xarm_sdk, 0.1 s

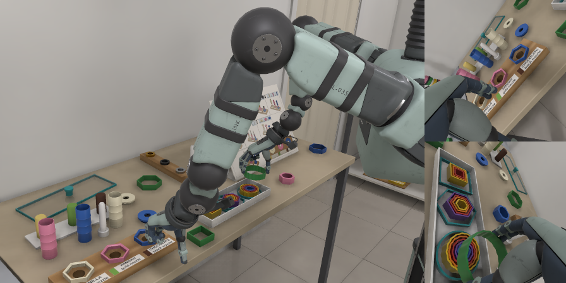R 380 -368 86, 1 2 -100, 97 25 1, 69, tips 13 0 105, 20 81 106, 5 82 105, -8 36 47. L 500 195 147, -1 -1 -100, -86 51 0, 81, tips 12 9 104, 20 -87 105, 5 -88 105, -8 -34 55. Base. Camera 279 875 681, 19 -91 -38, -97 -22 5
right.set_servo_cartesian([380.2, -368.1, 86.3, 179.4, -0.8, 104.5])
right.set_gripper_position(726)
right.move_thumb(13.2, 0.3, 104.9)
right.move_index(20.2, 81.4, 105.7)
right.move_middle(5.3, 82.2, 105.0)
right.move_ring(-8.2, 36.0, 46.6)
left.set_servo_cartesian([499.8, 194.8, 146.5, 179.8, -0.6, -120.5])
left.set_gripper_position(850)
left.move_thumb(12.4, 9.3, 103.6)
left.move_index(19.8, -86.6, 105.2)
left.move_middle(5.1, -88.3, 105.4)
left.move_ring(-8.3, -33.9, 55.2)
base.move(0.0, 0.0, 0.0)

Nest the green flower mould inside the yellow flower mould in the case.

right.set_servo_cartesian([390.2, -352.1, 63.9, 179.5, -0.8, 109.4])
right.set_gripper_position(573)
right.move_thumb(13.7, 12.2, 105.7)
right.move_index(19.9, 76.3, 106.6)
right.move_middle(5.3, 75.4, 105.1)
right.move_ring(-8.2, 36.1, 46.5)
left.set_servo_cartesian([499.8, 194.7, 146.6, 179.8, -0.6, -120.5])
left.move_thumb(12.5, 9.5, 103.8)
left.move_index(19.9, -88.2, 105.5)
left.move_middle(5.1, -88.5, 105.4)
left.move_ring(-8.3, -33.7, 55.4)
base.move(0.1, -0.2, 0.0)
